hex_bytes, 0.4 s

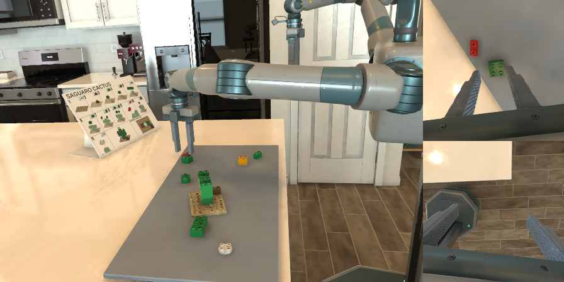R 358 260 1630, 0 100 0, 36 0 93, 128. L -135 475 1215, 0 100 0, 86 0 -52, 49. Base. Camera 537, -2 35 94, 100 7 0

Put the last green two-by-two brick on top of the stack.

80080080080080080000081984D9107F27E58339D4800800800
